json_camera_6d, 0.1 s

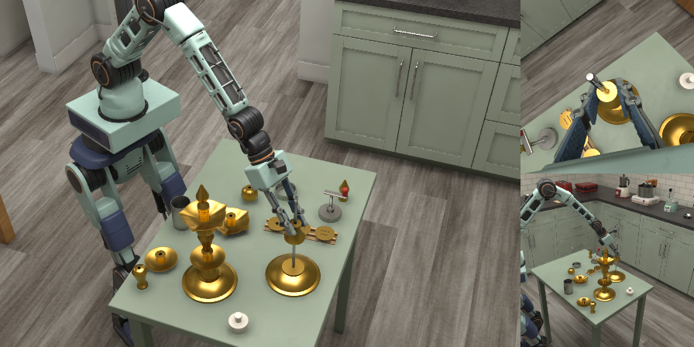R 86 124 1593, 43 87 25, -67 49 -55, 30. Base. Camera 2132, -1 -76 -65
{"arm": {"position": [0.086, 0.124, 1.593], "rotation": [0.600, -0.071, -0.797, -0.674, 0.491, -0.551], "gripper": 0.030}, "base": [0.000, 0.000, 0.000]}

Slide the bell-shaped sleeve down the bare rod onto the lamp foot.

{"arm": {"position": [0.085, 0.164, 1.628], "rotation": [0.600, -0.069, -0.797, -0.676, 0.489, -0.552], "gripper": 0.000}, "base": [0.000, 0.000, 0.000]}
